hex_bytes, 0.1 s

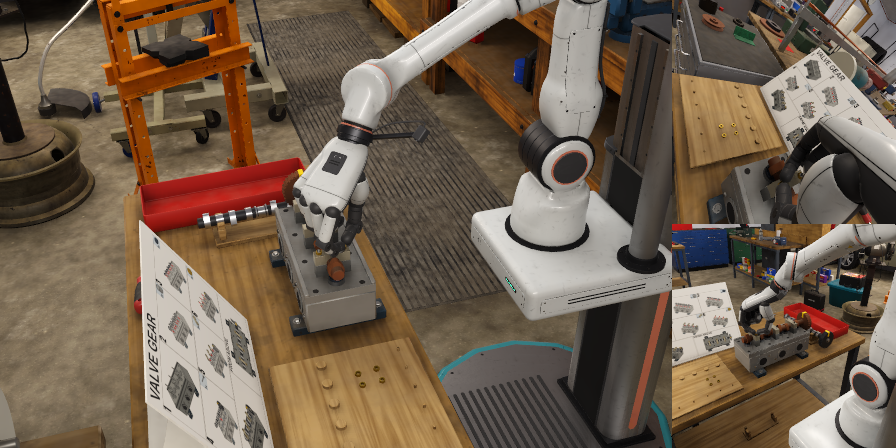R -31 806 1112, -1 100 1, -59 0 -81, 0, tips 24 54 155, 26 79 157, 9 64 89, -15 61 79, -31 59 72. Base. Camera 958, -3 56 83, 100 5 0

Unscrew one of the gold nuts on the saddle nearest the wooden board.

800800800804806644FFF800800800800800800800800800800800800800800800800800800
